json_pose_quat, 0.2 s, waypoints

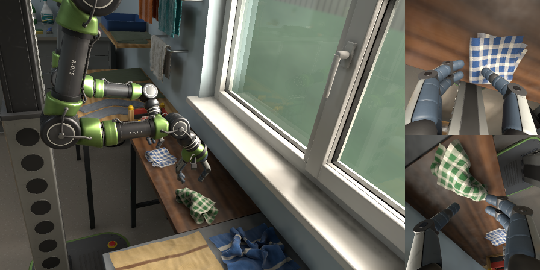R 387 -232 122, 3 8 -100, -94 34 0, 47, tips 0 -33 146, 12 32 147, -12 31 147. L 366 141 56, 0 0 -100, 26 -97 0, 31, tips 0 25 146, 12 -23 147, -12 -24 147. Base. Camera -38 -1076 822, 41 77 -48, 90 -42 10
{"right": {"position": [0.387, -0.232, 0.122], "rotation": [0.036, -0.573, 0.819, 0.024], "gripper": 0.047, "thumb": [0.000, -0.033, 0.146], "index": [0.012, 0.032, 0.147], "middle": [-0.012, 0.031, 0.147]}, "left": {"position": [0.366, 0.141, 0.056], "rotation": [0.001, -0.992, -0.129, 0.000], "gripper": 0.031, "thumb": [0.000, 0.025, 0.146], "index": [0.012, -0.023, 0.147], "middle": [-0.012, -0.024, 0.147]}, "base": [0.000, 0.000, 0.000]}

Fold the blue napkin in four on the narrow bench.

{"left": {"position": [0.367, 0.138, 0.036], "rotation": [0.003, -0.990, -0.142, 0.001], "index": [0.012, -0.024, 0.147]}}
